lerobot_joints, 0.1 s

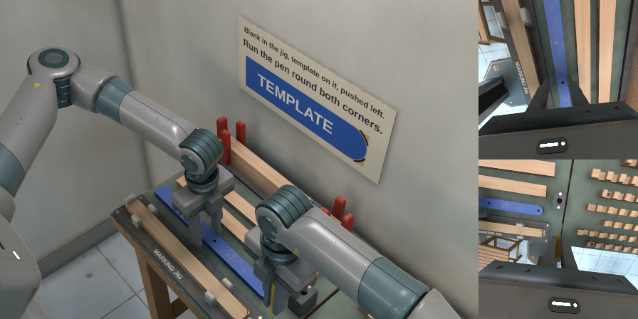R joints 95 26 -88 119 -83 91 -86, 481 -58 936, -2 0 -100, -1 -100 0, 12. L joints 94 44 -103 118 88 -80 -16, 528 204 844, 0 0 -100, 100 0 0, 44. Torso joints 634. Base. Camera 86 -416 1861, 46 52 -72, 75 -66 -1
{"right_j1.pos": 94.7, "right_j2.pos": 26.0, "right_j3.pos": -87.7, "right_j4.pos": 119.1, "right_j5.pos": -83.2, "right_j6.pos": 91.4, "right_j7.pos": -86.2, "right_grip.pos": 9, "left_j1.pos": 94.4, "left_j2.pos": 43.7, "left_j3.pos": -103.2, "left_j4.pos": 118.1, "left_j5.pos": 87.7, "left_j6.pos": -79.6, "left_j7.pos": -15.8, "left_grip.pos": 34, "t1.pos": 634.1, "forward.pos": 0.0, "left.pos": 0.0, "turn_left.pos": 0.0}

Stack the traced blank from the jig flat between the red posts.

{"right_j1.pos": 94.7, "right_j2.pos": 26.0, "right_j3.pos": -87.7, "right_j4.pos": 119.1, "right_j5.pos": -83.2, "right_j6.pos": 91.4, "right_j7.pos": -86.1, "right_grip.pos": 0, "left_j1.pos": 95.1, "left_j2.pos": 45.8, "left_j3.pos": -102.8, "left_j4.pos": 126.7, "left_j5.pos": 87.2, "left_j6.pos": -80.7, "left_j7.pos": -9.3, "left_grip.pos": 34, "t1.pos": 634.1, "forward.pos": 0.0, "left.pos": 0.0, "turn_left.pos": 0.0}
